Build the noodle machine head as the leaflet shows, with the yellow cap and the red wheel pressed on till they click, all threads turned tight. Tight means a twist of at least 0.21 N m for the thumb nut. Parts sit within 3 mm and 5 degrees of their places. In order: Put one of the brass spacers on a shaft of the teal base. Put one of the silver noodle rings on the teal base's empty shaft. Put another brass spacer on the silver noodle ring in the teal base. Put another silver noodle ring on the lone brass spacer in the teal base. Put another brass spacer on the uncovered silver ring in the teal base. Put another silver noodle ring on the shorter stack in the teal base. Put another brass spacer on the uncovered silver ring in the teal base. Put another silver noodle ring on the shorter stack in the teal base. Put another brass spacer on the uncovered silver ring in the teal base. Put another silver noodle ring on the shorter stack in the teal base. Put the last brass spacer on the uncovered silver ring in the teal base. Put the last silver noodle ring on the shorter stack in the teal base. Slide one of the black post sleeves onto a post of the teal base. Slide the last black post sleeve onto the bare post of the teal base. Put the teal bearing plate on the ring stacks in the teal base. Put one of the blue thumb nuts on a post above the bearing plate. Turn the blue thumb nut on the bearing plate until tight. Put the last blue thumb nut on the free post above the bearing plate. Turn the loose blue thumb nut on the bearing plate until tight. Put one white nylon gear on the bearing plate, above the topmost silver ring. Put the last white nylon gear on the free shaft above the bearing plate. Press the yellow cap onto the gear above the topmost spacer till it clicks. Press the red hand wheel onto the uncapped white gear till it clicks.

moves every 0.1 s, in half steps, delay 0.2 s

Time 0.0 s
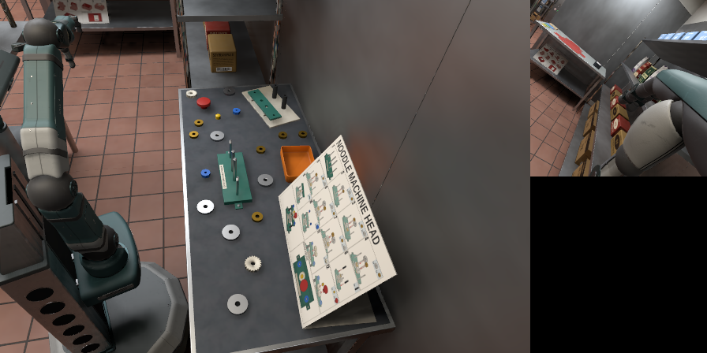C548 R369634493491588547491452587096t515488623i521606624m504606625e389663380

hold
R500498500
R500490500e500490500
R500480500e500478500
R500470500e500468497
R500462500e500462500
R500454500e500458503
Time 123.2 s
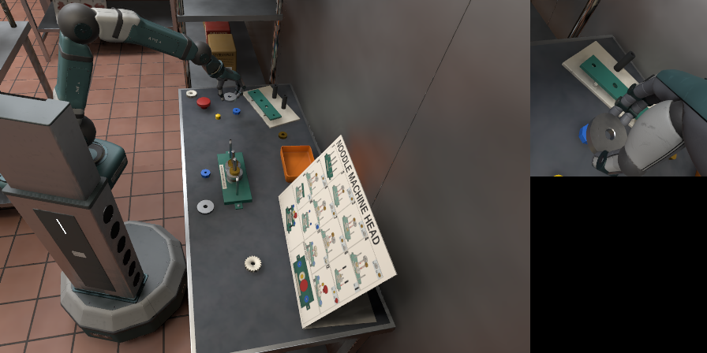C548 R481697531500600501588499548044t515517625i524577625m507576625e387608474

R511482387498522501500
R514480388499524498500
R513480386499524498500
R513480386498524501500
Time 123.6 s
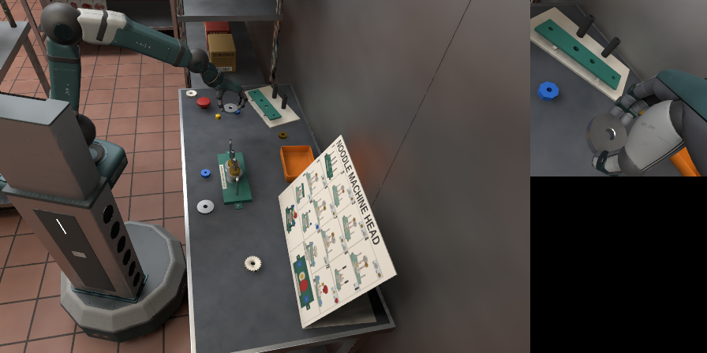C548 R483693507500600500595500533044t515517625i524577625m507576625e381606467

R513482386498526501500
R513482383500526500500
R512480382499526498500
R511480387497524500500
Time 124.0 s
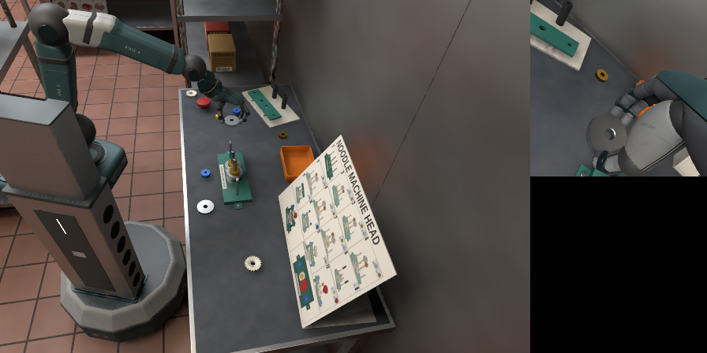C548 R486689484500600501599500514044t515517625i524577625m507576625e376605463

R510484399498522501500
R509492413498518501500
R505510438497512500500
R502522466499506498500
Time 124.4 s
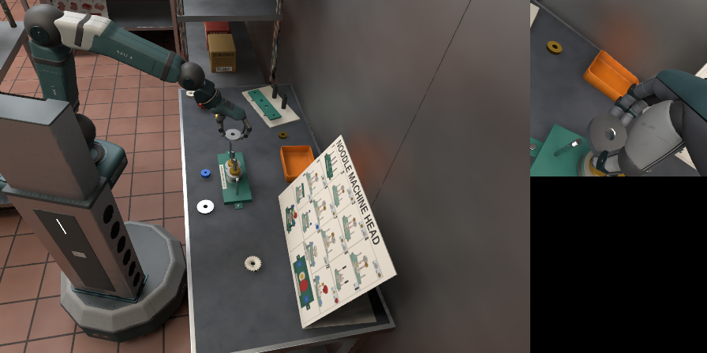C548 R488685462500600501600500496044t515517625i524577625m507576625e375605461

R501518486
hold
R499500496
hold
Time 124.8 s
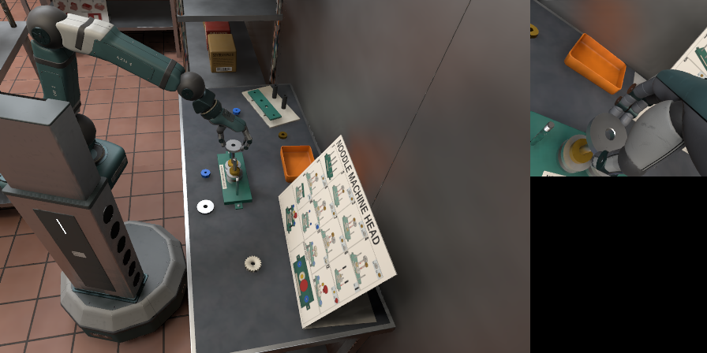C548 R489688454500600500600500491044t515517625i524577625m507576625e377605460

hold
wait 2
Rt503516497m500493498
hold
hold
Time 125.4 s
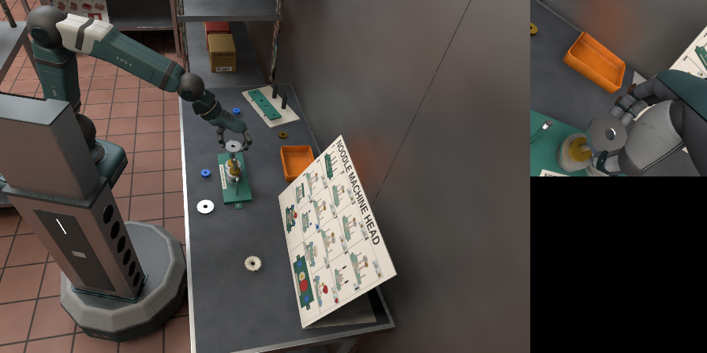C548 R489688453500600500600500491044t515517625i524577625m507576625e377605460

R500506500
R500512500
R500516500
R500522500
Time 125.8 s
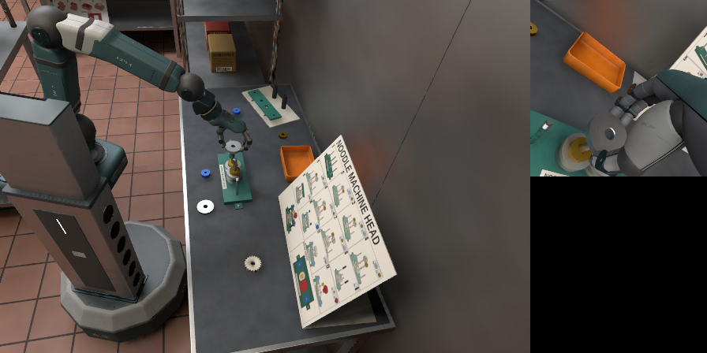C548 R489688453500600500600500491044t516517625i524577626m507576625e377605460

R500536500
R500550500
R500552500
R498546501
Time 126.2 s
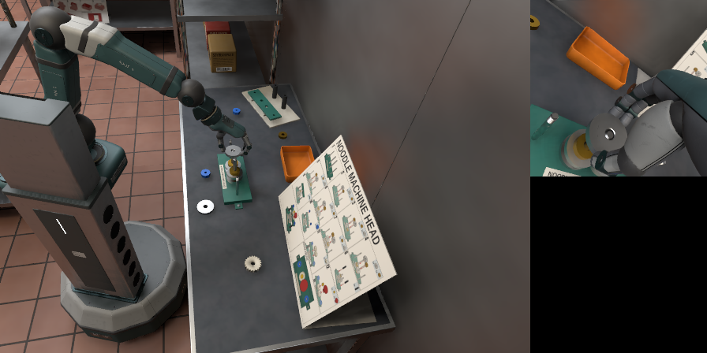C548 R489694453500600500600500491044t516517625i524576626m507575625e379605460

R501526502
hold
hold
hold
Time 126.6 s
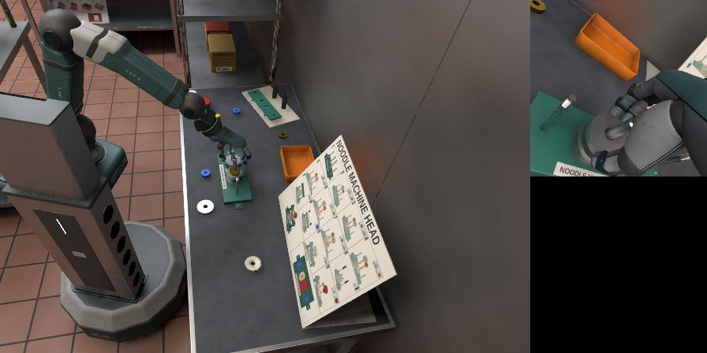C548 R489703453500600500600500491044t516517625i524576626m507575625e384606459

Rt501513498i499493499m500495499
Rt500504500i500498500m500498500
Rt500499500i500501500m500501500
Rt501497500i500503500m500503500
Rt501496500i500505500m500505500
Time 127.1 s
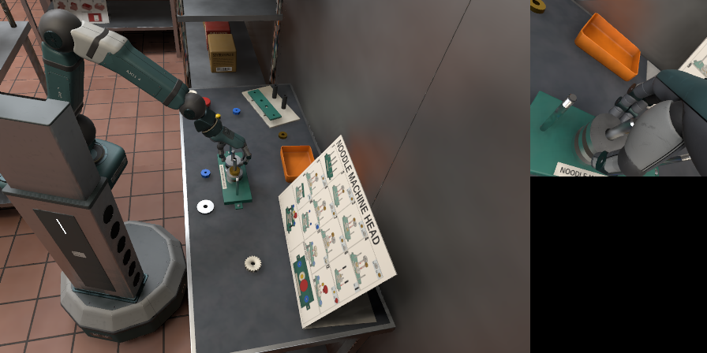C548 R489703453500600500600500491045t515516625i524577626m507576625e384606459

Rt501494500i500506500m500507500
R499500498t500496500i500504500m500505500
Rt499498500
R499496498t499506500i500495500m500495501
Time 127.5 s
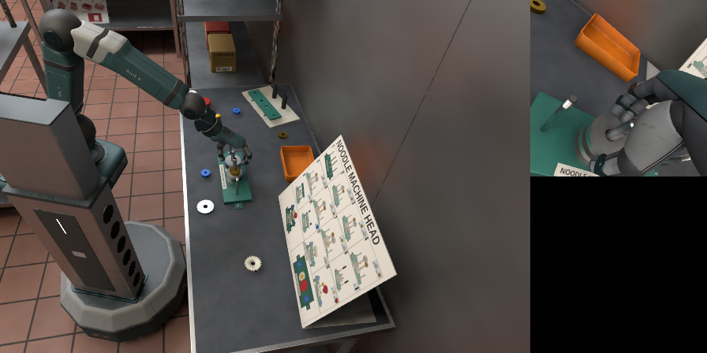C548 R489703453500600500600500491055t516511625i524582626m507581625e384606459

R500474500t500506500i500495500m500495501
R500446500m500496500
R500424500m500498499
R503416503t500507499i500496499m500496499
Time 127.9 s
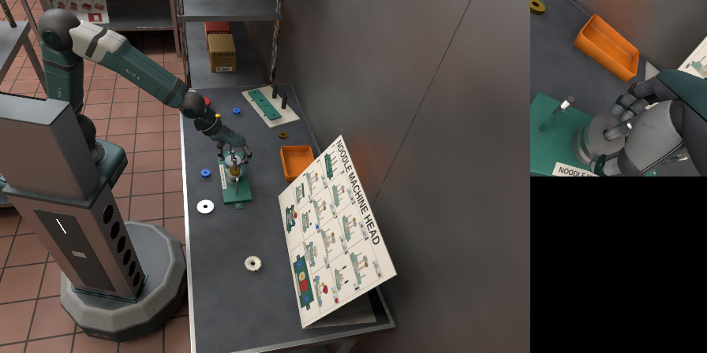C548 R489701453500600500600500490051t515513625i524579626m507579626e382606460

R512436514500498500500t500501500i500499500m499500500
R524464527500494500500m500501500
R542496546500488500500
R555520564500486500500
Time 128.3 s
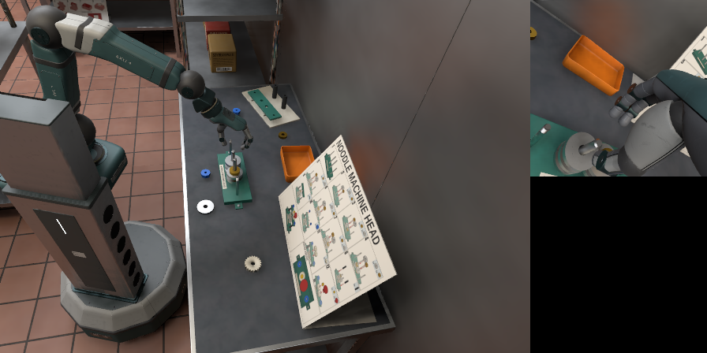C548 R490685454500600500600500491043t515518624i524576625m506576625e377605460

R564530574500484500500
R565534581500484500500
R565534581500486500500
R565534581502486499500
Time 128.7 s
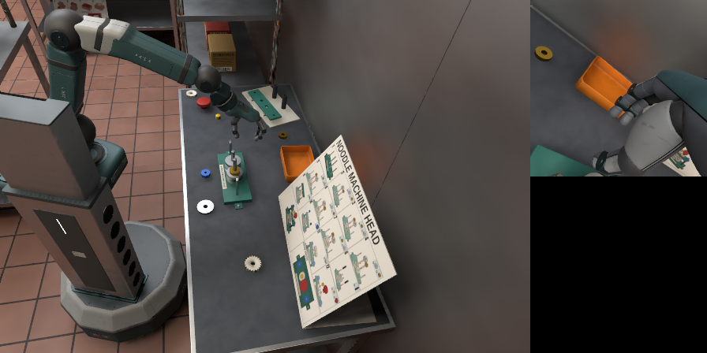C548 R501687466500600500600500502046t515516625i524578626m507578625e388607462

R565534581502486499500
R565532581502488499500
R565532581502488499500
R564534580500488497500
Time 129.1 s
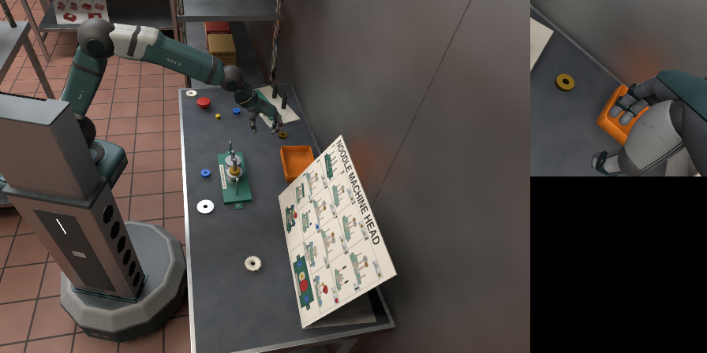C548 R515695483499600500599501513046t515516625i524578626m507578625e404614466

R558538574500490497500
R549544563502492499500
R532550541
R515548521500498497500
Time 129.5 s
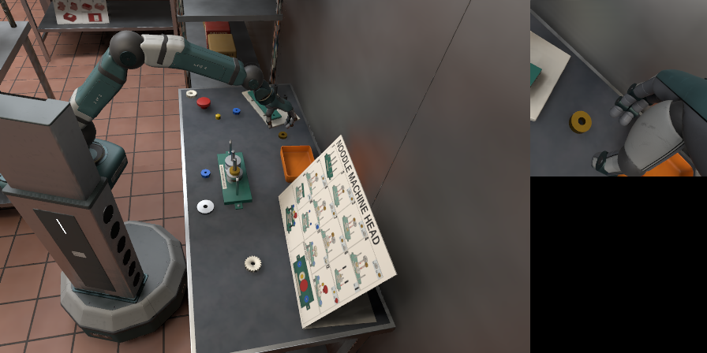C548 R529702500499600500598501521046t515516625i524578626m507578625e419624473

R505530506
R501510502
hold
hold
